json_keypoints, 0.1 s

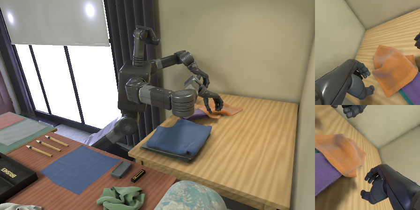R 492 -138 861, 22 -17 -96, 87 49 11, 29, tips 16 25 124, 21 69 125, 4 69 125, -12 69 121, -27 71 109. L 460 86 923, -5 -1 -100, -98 -18 5, 30, tips 15 -24 124, 21 -69 125, 4 -69 126, -12 -69 121, -28 -72 110. Base. Camera 226 -1292 1413, -5 92 -40, 100 2 -7
{"right": {"points": [465.9, -117.8, 976.8, 470.7, -150.5, 858.8, 513.2, -126.5, 864.1], "thumb": [15.7, 24.8, 124.5], "index": [21.0, 69.4, 125.3], "middle": [4.1, 68.5, 125.5], "ring": [-12.2, 68.9, 121.3], "little": [-27.1, 71.0, 108.8]}, "left": {"points": [465.7, 86.8, 1043.3, 435.0, 81.7, 924.7, 484.4, 90.4, 922.2], "thumb": [15.1, -24.0, 124.2], "index": [20.6, -69.4, 125.3], "middle": [4.3, -69.0, 125.5], "ring": [-12.4, -69.4, 121.4], "little": [-27.5, -71.6, 109.5]}, "base": [0.0, 0.0, 0.000]}

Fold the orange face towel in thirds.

{"right": {"points": [474.0, -109.7, 971.2, 483.1, -140.6, 853.4, 519.4, -113.2, 857.8], "thumb": [15.6, 27.1, 124.0], "index": [21.0, 67.4, 124.8], "middle": [4.1, 67.4, 125.0], "ring": [-12.2, 68.8, 121.3], "little": [-27.1, 70.7, 108.8]}, "left": {"points": [465.7, 86.7, 1043.3, 434.9, 81.5, 924.7, 484.5, 90.4, 922.2], "thumb": [15.3, -24.1, 124.2], "index": [20.7, -69.8, 125.3], "middle": [4.4, -69.7, 125.7], "ring": [-12.5, -69.4, 121.4], "little": [-27.5, -71.5, 109.5]}, "base": [0.1, -0.1, 0.001]}
